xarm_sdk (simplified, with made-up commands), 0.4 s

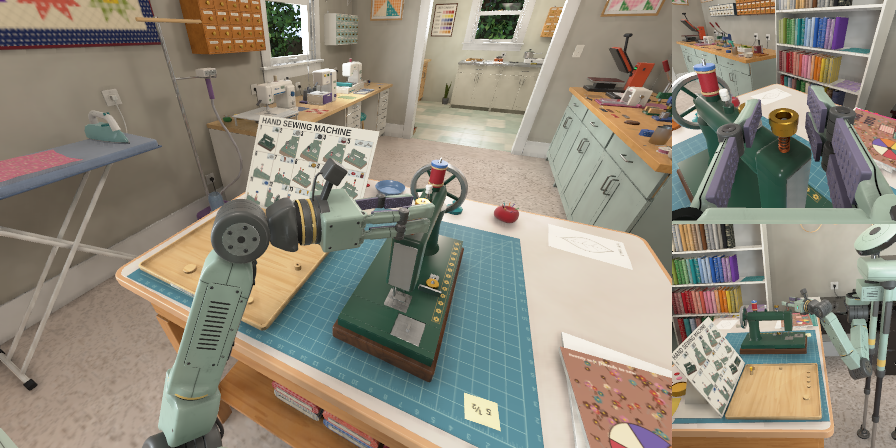R 606 117 271, 72 -70 -6, -70 -72 0, 43. Base. Head 29 34. Camera 234 42 493, 72 39 -57, 48 -88 0
arm.set_servo_cartesian([606.0, 117.2, 270.6, 179.2, -86.7, -43.4])
arm.set_gripper_position(301)
base.move(0.0, 0.0, 0.0)
head.move(28.6, 34.5)

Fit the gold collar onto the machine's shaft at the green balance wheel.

arm.set_servo_cartesian([606.1, 117.3, 270.3, 178.3, -86.8, -42.5])
arm.set_gripper_position(152)
base.move(0.1, -0.1, 0.0)
